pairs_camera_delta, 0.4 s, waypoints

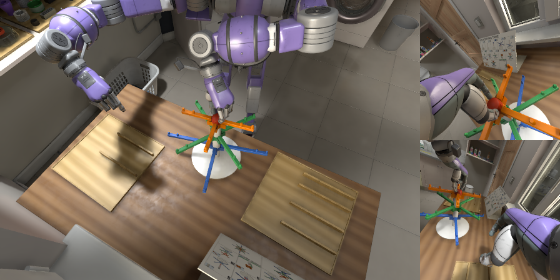R -296 -117 774, 26 43 86, 63 60 -49, 29, tips 15 16 125, 15 77 125, 6 43 74, -10 40 66. L 23 -78 773, 1 52 85, -50 -74 45, 14, tips 16 -26 124, 15 -67 125, 6 -43 72, -10 -40 64. Base. Camera 918, -1 -51 -86

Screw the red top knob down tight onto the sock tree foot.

R: position x=+0 y=+0 z=+0 grip=+1 thumb thumb_x=+0 thumb_y=+0 thumb_z=+0 index index_x=+0 index_y=+1 index_z=+0 middle middle_x=+0 middle_y=+0 middle_z=+0 ring ring_x=+0 ring_y=+0 ring_z=+0 | L: position x=+1 y=+0 z=+0 rotation rx=+1.0 ry=+26.6 rz=+44.3 grip=-14 thumb thumb_x=-1 thumb_y=-6 thumb_z=-1 index index_x=+1 index_y=+6 index_z=-1 middle middle_x=+0 middle_y=+0 middle_z=-4 ring ring_x=+0 ring_y=-1 ring_z=-4 | base forward=+0 left=+0 turn_left=+0.0
